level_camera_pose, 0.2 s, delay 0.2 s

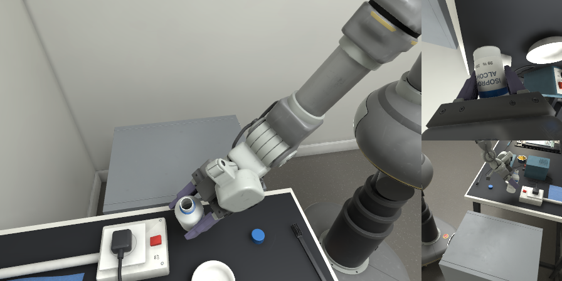R -47 454 283, -68 71 -21, 52 26 -81, 55. Camera 542, 0 67 75, 100 -1 0
R488613321432571479552526419055

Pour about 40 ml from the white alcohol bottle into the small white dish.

R492615318442580485570540441045
